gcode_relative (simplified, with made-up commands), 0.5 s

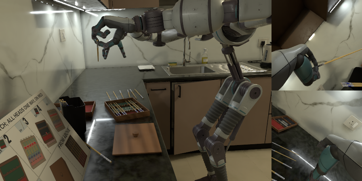R 676 -331 1067, 0 0 -100, 100 0 0, 119, tips 21 -14 152, 30 130 154, 6 130 154. L 808 417 1216, 72 10 -69, -68 31 -67, 0, tips 24 -47 132, 28 -67 135, 9 -55 81. Base. Camera 814 1361 1284, -16 -95 -28, -98 18 -4

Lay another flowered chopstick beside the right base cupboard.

T2 G91 G1 X-45.2 Y-99.1 Z-29.8 A-10.3 B7.7 C1.2 S0.4
